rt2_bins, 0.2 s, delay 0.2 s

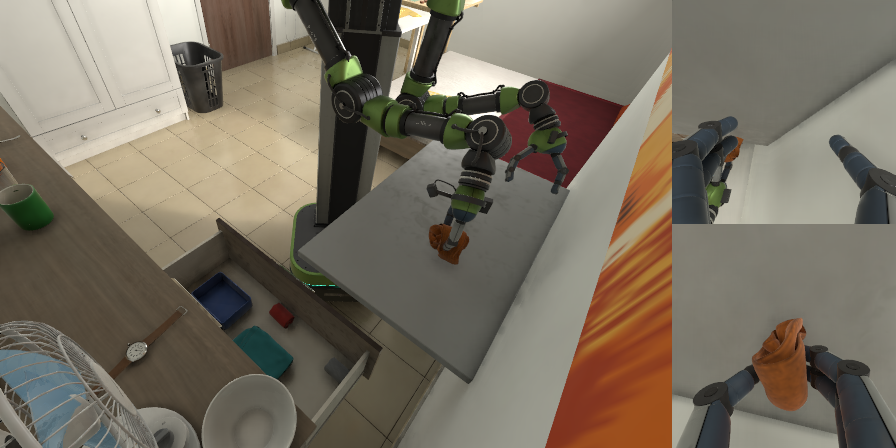R 583 189 928, 5 -2 -100, -94 35 -5, 20, tips 0 -20 146, 12 17 147, -12 17 147. L 382 466 947, 65 -28 -71, 39 92 0, 100, tips 0 59 145, 12 -58 146, -12 -58 147. Base. Camera 1072 -115 1487, -68 6 -73, 1 100 7

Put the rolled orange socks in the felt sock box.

0 129 121 128 129 125 124 220 128 129 128 128 128 128 128 128 128 143 110 131 110 124 130 75 128 127 128 128 128 128 128 128 128 128 128 128
